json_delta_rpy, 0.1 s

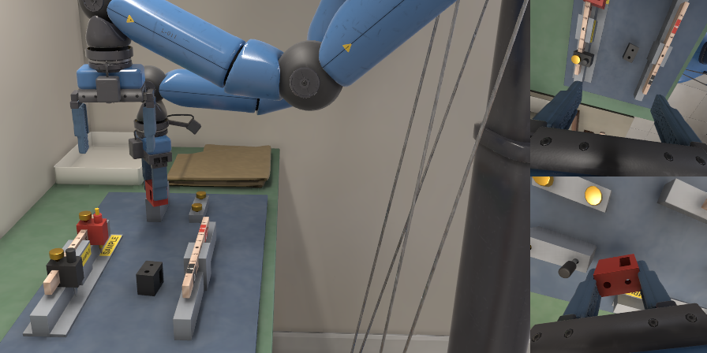R 527 -282 114, 0 0 -100, -26 96 -1, 50. L 589 -28 300, 0 -1 -100, -99 14 -1, 94. Base. Camera 562 908 597, -21 -91 -36, -98 22 0

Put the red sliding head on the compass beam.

{"right": {"position": {"x": -9.4, "y": 7.0, "z": -0.1}, "rotation": {"roll": -0.1, "pitch": 0.0, "yaw": -9.8}, "grip": 0.42}}
